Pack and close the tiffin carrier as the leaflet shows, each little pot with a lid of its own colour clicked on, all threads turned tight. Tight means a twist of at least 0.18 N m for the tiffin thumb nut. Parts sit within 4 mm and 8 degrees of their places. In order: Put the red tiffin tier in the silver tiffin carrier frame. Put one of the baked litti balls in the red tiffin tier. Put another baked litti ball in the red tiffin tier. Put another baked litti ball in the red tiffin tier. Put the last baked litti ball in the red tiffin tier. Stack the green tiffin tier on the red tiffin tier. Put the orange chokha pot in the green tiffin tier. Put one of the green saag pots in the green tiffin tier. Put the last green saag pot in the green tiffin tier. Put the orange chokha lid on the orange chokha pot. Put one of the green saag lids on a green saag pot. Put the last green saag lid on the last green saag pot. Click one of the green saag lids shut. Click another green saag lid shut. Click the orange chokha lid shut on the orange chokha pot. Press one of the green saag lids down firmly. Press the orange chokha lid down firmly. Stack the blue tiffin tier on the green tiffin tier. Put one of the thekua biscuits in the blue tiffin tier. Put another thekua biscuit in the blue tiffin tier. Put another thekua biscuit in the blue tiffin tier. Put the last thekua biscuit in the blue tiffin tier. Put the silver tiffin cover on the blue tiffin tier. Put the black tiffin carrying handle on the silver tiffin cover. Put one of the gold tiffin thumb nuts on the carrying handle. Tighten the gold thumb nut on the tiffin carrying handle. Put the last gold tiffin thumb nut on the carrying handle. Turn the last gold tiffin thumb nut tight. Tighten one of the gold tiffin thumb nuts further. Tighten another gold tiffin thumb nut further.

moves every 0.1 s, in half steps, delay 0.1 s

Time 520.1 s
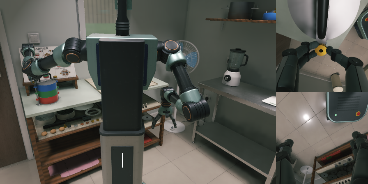C522 R546668516500600500400500495126t500425646i512574647m488574647e567599440 L313619579500600500578500437016t500517644i512485645m488483646e353577512

L501496497500526500500t500469482i500524488m500526488
L501496497500514500500
L501496497500508500500
hold
hold
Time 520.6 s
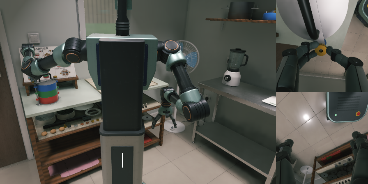C522 R546668516500600500400500495126t500425646i512574647m488574647e567599440 L313619579500600500562500422015t500517644i512485645m488483646e353577512

Lt500476488i500518492m500520492
Lt500491497i500506498m500507498
Lt500501500i500499500m500499500
Lt500502500i500498500m500498500
Lt500503500i500497500m500497500
hold
Lm500498500
hold
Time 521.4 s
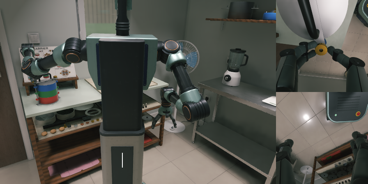C522 R546668516500600500400500495126t500425646i512574647m488574647e567599440 L313619579500600500562500422024t500521645i512481646m488479646e353577512

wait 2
L505496501t500502500i500496500m500498500
L507496503t500503500m500497500
Lt500504500
Lt500503501i500498501
L503498498i500498501
hold
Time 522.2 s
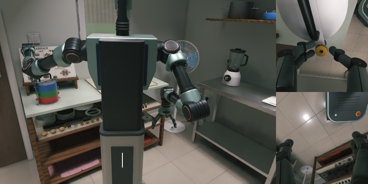C522 R546668516500600500400500495126t500425646i512574647m488574647e567599440 L313618579500600500562500422032t500525645i512476646m488476646e353577513

L501496497500494500500i500501500
L500496496500468500500t500496499i500504499m500503499
L500498496500442500500t500499500i500501500m500501500
L500498496500430500500t500495498i500504499m500503499
L501498497500434500500t500500501i500499500m500500501
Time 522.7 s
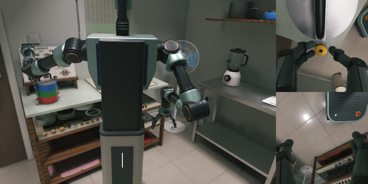C522 R546668516500600500400500495126t500425646i512574647m488574647e567599440 L313619579500600500586500450029t500523645i512478646m488477646e353577512

L502496499500460500500
L504496500501486502500t500502501
hold
L501498497500500500500
hold
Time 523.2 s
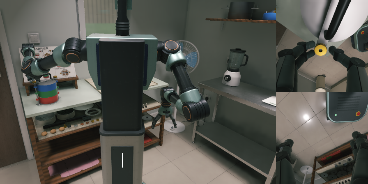C522 R546668516500600500400500495126t500425646i512574647m488574647e567599440 L313619579500600500594500466030t500524646i512477646m488477647e353577512

hold
Lt500495500i500503501m500505500
L503496498t500494500i500504501m500506500
Li500505500m500506500
Lt500494500i500506500m500503500
Lt500499499i500506499m500501499
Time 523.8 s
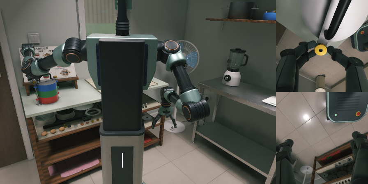C522 R546668516500600500400500495126t500425646i512574647m488574647e567599440 L313619579500600500594500466021t500519646i512481647m488481648e353577512

Lt500487494i500510496m500512495
Lt500475487i500520491m500522491
Lt500474487i500520491m500523490
hold
Lt500476488i500518493m500522491
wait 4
L501496497500504500500
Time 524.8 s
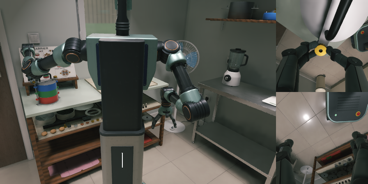C522 R546668516500600500400500495126t500425646i512574647m488574647e567599440 L313619579500600500594500466016t500516645i512484646m488482647e353577512

L501496497500518500500
L502494496500534500500t500474487i500518492m500523490
L502496496500548500500t500475487
L501496497500552500500t500476488i500517493m500521491
L501494497500546500500t500473486i500520492m500524490
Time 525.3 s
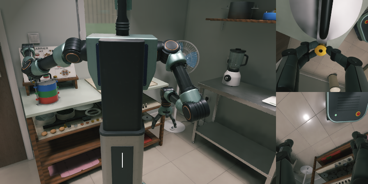C522 R546668516500600500400500495126t500425646i512574647m488574647e567599440 L313619579500600500578500437016t500516645i512484646m488483646e353577512

L501494497500536500500t500470483i500523490m500526488
L501496497500526500500t500467480i500527487m500528486
L503496498500518500500i500528486m500527487
hold
hold
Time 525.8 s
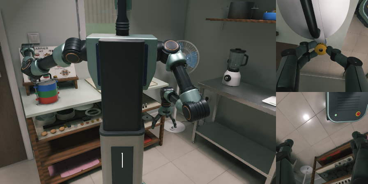C522 R546668516500600500400500495126t500425646i512574647m488574647e567599440 L312619579499600500563501423017t500516645i512481647m488484646e353577512

Lt500474486i500523490m500520491
Lt500491497i500508498m500507498
Lt500501500i500499500m500499500
Lt500502500i500498500m500498500
Lt500503500i500496500m500498500
Lt500504500i500495500m500497500
hold
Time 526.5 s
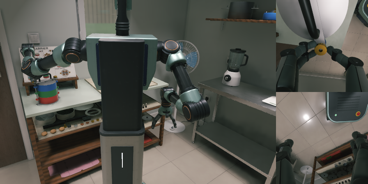C522 R546668516500600500400500495126t500425646i512574647m488574647e567599440 L313619579500600500563500422022t500519645i512479647m488481647e353577512

Li500498500m500498499
hold
hold
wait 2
L499496498500470500500i500501499
L499496498500440500500t500501500
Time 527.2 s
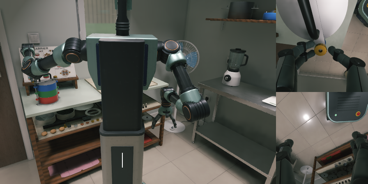C522 R546668516500600500400500495126t500425646i512574647m488574647e567599440 L313619579500600500565500424029t500522645i512476647m488478646e353577512

L502496499500428500500
L503498501500434500500i500501500
L502498499501460502500
L502496499501484502500
hold
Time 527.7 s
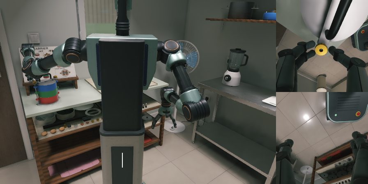C522 R546668516500600500400500495126t500425646i512574647m488574647e567599440 L313619579500600500594500466029t500523645i512477647m488478646e353577513

hold
Lt500496500i500504500m500503500
Li500505500
Lt500496500i500505500m500504501
Lt500496500i500505500m500504501
Lt500501500i500501500m500504500
Lt500501500m500506500
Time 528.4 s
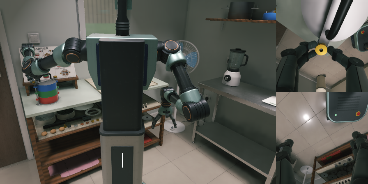C522 R546668516500600500400500495126t500425646i512574647m488574647e567599440 L312618579500600500594500466021t500521646i512482647m488483647e353577513

Lt500492498i500506498m500506498
Lt500479492i500516494m500515494
Lt500473487i500521491m500520491
hold
Li500520491m500520491
Lt500475488
Lt500474487i500521491m500521490
hold
L502496496500504500500
L502496496500518500500t500472486i500522491m500522490
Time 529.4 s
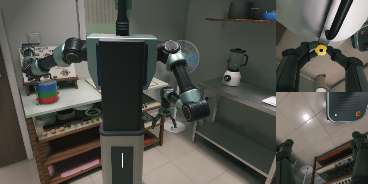C522 R546668516500600500400500495126t500425646i512574647m488574647e567599440 L313619579500600500594500466016t500517645i512484646m488484646e353577513

L502496496500536500500t500472485i500523490m500523489
L502496496500548500500t500469483i500525489m500525488
L501496497500552500500t500466480i500527487m500528486
L501496497500548500500
L501496497500538500500
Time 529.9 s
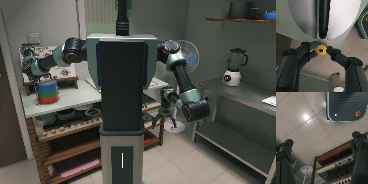C522 R546668516500600500400500495126t500425646i512574647m488574647e567599440 L313619579500600500578500437016t500517645i512485646m488484646e353577512

L501496497500526500500
L501496497500516500500
hold
hold
Lt500474486i500520491m500521490
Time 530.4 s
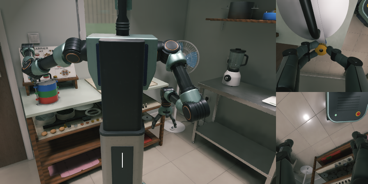C522 R546668516500600500400500495126t500425646i512574647m488574647e567599440 L312619579500600500563500422016t500518645i512485646m488484646e353577513

Lt500491497i500507498m500508498
Lt500501500i500499500m500499500
Lt500502500i500498500m500498500
Lt500503500i500497500m500497500
Lt500503500i500497500m500496500
Lt500504500i500495500m500495500
Lt500502500i500495500
Li500497500
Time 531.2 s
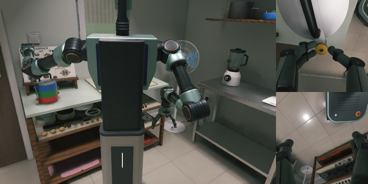C522 R546668516500600500400500495126t500425646i512574647m488574647e567599440 L312619579500600500562500422026t500523645i512480647m488479647e353577513

hold
Lt500501500
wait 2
L503498498500470500500t500499500i500501500m500501500
L504498500500440500500t500499500
L504496500500428500500
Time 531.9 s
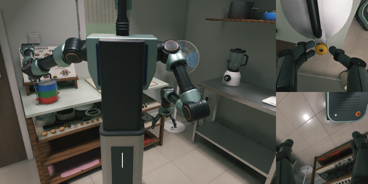C522 R546668516500600500400500495126t500425646i512574647m488574647e567599440 L313619579500600500578500437029t500524645i512477647m488477647e353577513

L503496498500432500500
L503496498500460500500
L502498499501486502500
L502498499
L503496498500500500500
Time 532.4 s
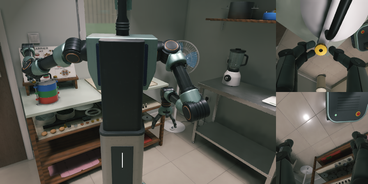C522 R546668516500600500400500495126t500425646i512574647m488574647e567599440 L313619579500600500594500465029t500523645i512478647m488478647e353577513

hold
Lt500496500i500504500m500504500
L501498497t500495500i500505500m500505500
Lt500495500i500505500m500505500
Lt500495500i500502500m500506500
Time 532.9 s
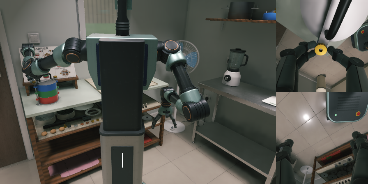C522 R546668516500600500400500495126t500425646i512574647m488574647e567599440 L313619579500600500594500465022t500520645i512481647m488481647e353577513

Lt500499500m500501500
Lt500487494i500511496m500511496
Lt500474486i500521491m500521490
Lt500466480i500528487m500528486
Lt500468481
Lt500468481m500528486
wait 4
L501496497500504500500
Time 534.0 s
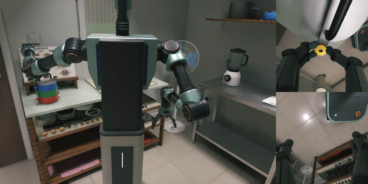C522 R546668516500600500400500495126t500425646i512574647m488574647e567599440 L313619579500600500594500466016t500516644i512484646m488483646e353577513

L502496496500518500500
L502496496500536500500
L501496497502548499500
L501494497502550499500
L501494497500546500500
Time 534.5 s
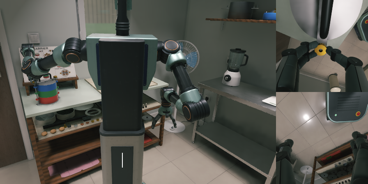C522 R546668516500600500400500495126t500425646i512574647m488574647e567599440 L313619579500600500581500441016t500516644i512484646m488484646e353577512

L503496498500538500500i500527487m500525488
L504496500500528500500
L506496499500518500500
L506496499500508500500
hold
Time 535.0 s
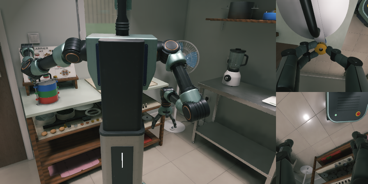C522 R546668516500600500400500495126t500425646i512574647m488574647e567599440 L312619578500600500562500422015t500516644i512483646m488486646e353576512

hold
Lt500483492i500515494m500512495
Lt500501500i500501500m500501500
Lt500501500i500499500m500499500
L505496501t500502500i500498500m500498500
Lt500503500i500497500m500497500
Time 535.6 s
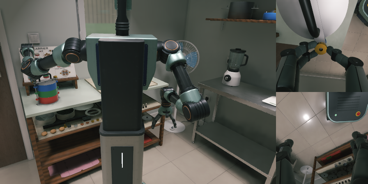C522 R546668516500600500400500495126t500425646i512574647m488574647e567599440 L312619579500600500562500421020t500518645i512481647m488483646e353576512

Li500497500m500498499
Li500498500
hold
hold
hold
hold
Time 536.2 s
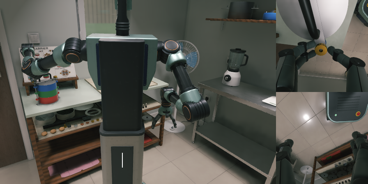C522 R546668516500600500400500495126t500425646i512574647m488574647e567599440 L313619579500600500562500421025t500521645i512478646m488480646e353577512

L503496498500454500500t500499500m500501500
L503496498500416500500
L502496499500436500500
hold
hold
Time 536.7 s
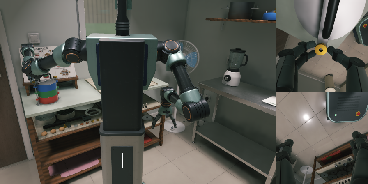C522 R546668516500600500400500495126t500425646i512574647m488574647e567599440 L313618579500600500588500453024t500520645i512478646m488480646e353577513

hold
Lt500497501i500505500m500503501
hold
Lt500496500m500500501
Lt500501500i500502500m500499500
Lt500487495i500510497m500511496
Lt500474487i500520492m500522491
Lt500472485i500522490m500523490
Lt500476488i500518492m500519492
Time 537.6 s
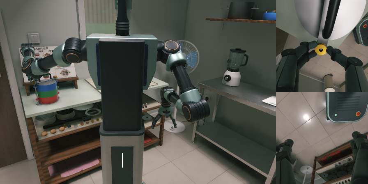C522 R546668516500600500400500495126t500425646i512574647m488574647e567599440 L313619579500600500588500453016t500516645i512483646m488483646e353577513

Lt500476488i500519492m500520492
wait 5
L502496496500504500500
L502496496500514500500
L501496497500522500500
L502496496500526500500t500473486i500522491m500522491
L502496496500524500500t500470483i500524489m500524489
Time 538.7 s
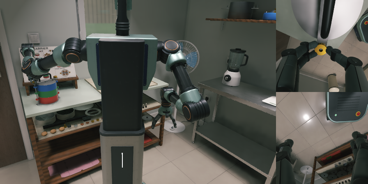C522 R546668516500600500400500495126t500425646i512574647m488574647e567599440 L313619579500600500583500445016t500516645i512483646m488483646e353577512

L501496497500522500500t500467480i500527487m500527487
L501496497500518500500
L501496497500512500500
hold
L501496497500504500500
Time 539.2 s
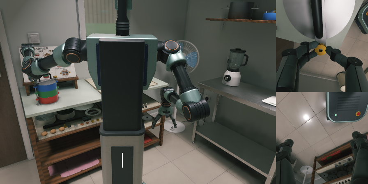C522 R546668516500600500400500495126t500425646i512574647m488574647e567599440 L313619579500600500573500431015t500516644i512484646m488483646e353577513

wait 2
Lt500475487i500520491m500521491
Lt500491497i500507498m500508498
Lt500501500i500499500m500499500
Lt500502500i500498500m500498500
Lt500503500i500497500m500497500
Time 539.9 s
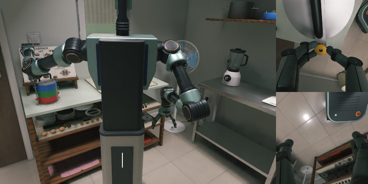C522 R546668516500600500400500495126t500425646i512574647m488574647e567599440 L312618579500600500572500431019t500518645i512482646m488482647e353576513

Lt500503500i500497500m500497500
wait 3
Lt500501500i500499500m500499500
Lt500502500
Li500499500m500499500
Li500499500
Lt500501500
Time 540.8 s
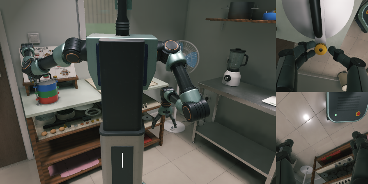C522 R546668516500600500400500495126t500425646i512574647m488574647e567599440 L312618579500600500572500430029t500523645i512477647m488477647e353576513

hold
L503496498501494502500
L504498500501470502500
L503498501500448500500
L503498501500460500500
L502496499
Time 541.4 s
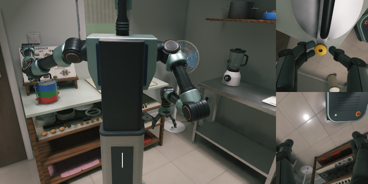C522 R546668516500600500400500495126t500425646i512574647m488574647e567599440 L313619579500600500588500452029t500524645i512477647m488477647e353577513

hold
hold
Lt500497500i500504500m500505500
Lt500496500i500505500
Lt500496500i500505500m500505500
Lt500496500i500505500m500501500
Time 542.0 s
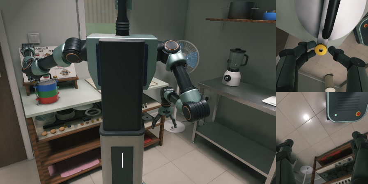C522 R546668516500600500400500495126t500425646i512574647m488574647e567599440 L313618579500600500588500452025t500522645i512480647m488480647e353577513

Lt500496501i500505500
Lt500496501i500500499
Lt500488495i500510496m500512496
Lt500476487i500521491m500522491
L502498499t500468479i500529486m500530486
hold
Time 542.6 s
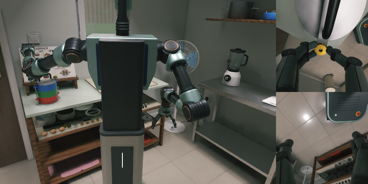C522 R546668516500600500400500495126t500425646i512574647m488574647e567599440 L313619579500600500588500452016t500516645i512483646m488482646e353577513

Lt500468481i500528487
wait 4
L502496499500508500500
L502496499500518500500
L502496499500524500500
L502496499499526498500
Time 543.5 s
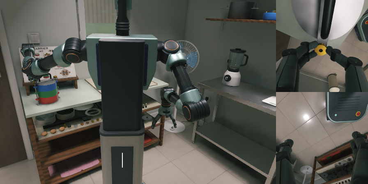C522 R546668516500600500400500495126t500425646i512574647m488574647e567599440 L313619579499600500583501445015t500516644i512484646m488483646e353577513

L501496497499524498500
L502496496500520500500
L502496496500514500500
L502496496502510499500
hold
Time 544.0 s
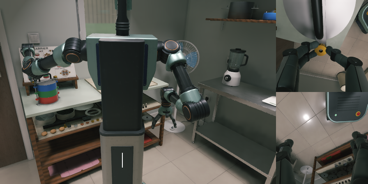C522 R546668516500600500400500495126t500425646i512574647m488574647e567599440 L312619579500600500573500431015t500516644i512485646m488483646e353577513

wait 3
L502494496
hold
L501494495
hold
hold
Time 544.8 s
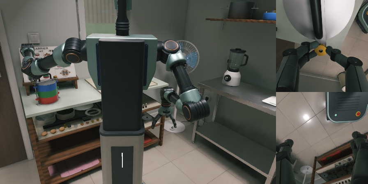C522 R546668516500600500400500495126t500425646i512574647m488574647e567599440 L312619579500600501572500431015t500516644i512485646m488483646e353577512

Lt500483492i500513495m500515494
Lt500501500i500501500m500501500
Lt500501500i500499500m500499500
Lt500502500i500498500m500498500
Lt500503500i500498500m500497500
Li500498499m500497499
Li500498499
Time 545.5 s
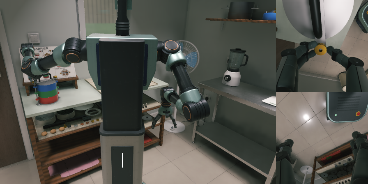C522 R546668516500600500400500495126t500425646i512574647m488574647e567599440 L312618579500600500571500430022t500519645i512481647m488479647e353576512

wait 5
Li500501499
Li500501500
L503498501
hold
Li500499500
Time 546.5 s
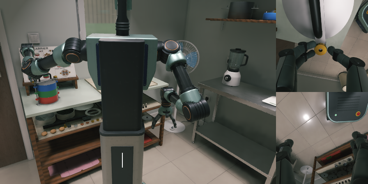C522 R546668516500600500400500495126t500425646i512574647m488574647e567599440 L312619579500600500571500430026t500521645i512479646m488477646e353576512

Lt500502500
Li500498500
L503496498500496500500m500500501
L502496499500470500500t500501501
L500498500500446500500
L501498497500460500500
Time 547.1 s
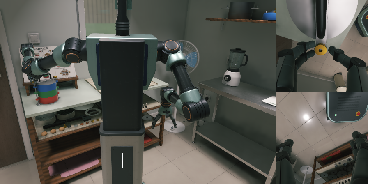C522 R546668516500600500400500495126t500425646i512574647m488574647e567599440 L312618579500600500581500442029t500523645i512478646m488477647e353576513

hold
hold
L502496499
hold
Lt500495500i500503501m500505500
Lt500494500i500504501m500506500
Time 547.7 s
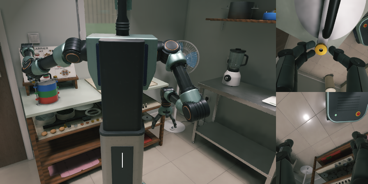C522 R546668516500600500400500495126t500425646i512574647m488574647e567599440 L312618579500600500587500452028t500522646i512478646m488478647e353576513

Lt500494500m500506500
Lt500494500i500506500m500503500
Lt500499499i500506499m500501499
Lt500498499i500502499m500503499
Lt500485493i500511495m500513495
Lt500472486i500520491m500523491
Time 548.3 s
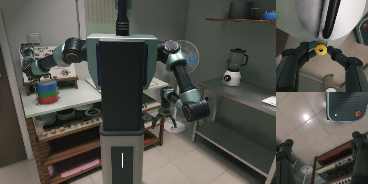C522 R546668516500600500400500495126t500425646i512574647m488574647e567599440 L312618579500600500587500451020t500519646i512482647m488481647e353576513

Lt500464478i500527487m500529486
Lt500465479
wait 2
L502496499500498500500
hold
L502496499500500500500
L502496499500510500500
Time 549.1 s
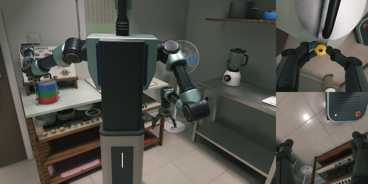C522 R546668516500600500400500495126t500425646i512574647m488574647e567599440 L312619579500600500588500452016t500516645i512483646m488483646e353577513

L502496499500518500500
L502496499500524500500
L502496499500526500500
L502496499500524500500
L503496498500520500500
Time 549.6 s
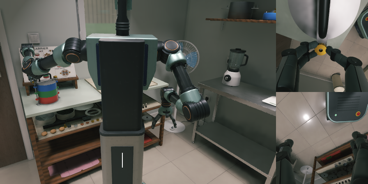C522 R546668516500600500400500495126t500425646i512574647m488574647e567599440 L312619579500600500579500438016t500516645i512483646m488483646e353577513

L503496498500514500500
L503496498500510500500
hold
hold
Lt500474487i500520492m500522491
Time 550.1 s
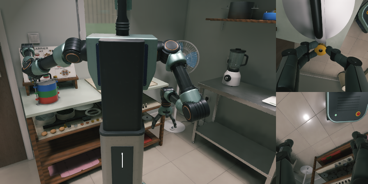C522 R546668516500600500400500495126t500425646i512574647m488574647e567599440 L312619579500600500572500430017t500517645i512483646m488482647e353577513

Lt500491497i500507498m500508498
Lt500501500i500499500m500499500
Lt500502500i500498500m500498500
L502496496500502500500t500503499i500497499m500497499
Lt500503499i500497499m500497499
Lt500505500i500496500m500497499
Li500496501m500497500
Li500498501m500499501
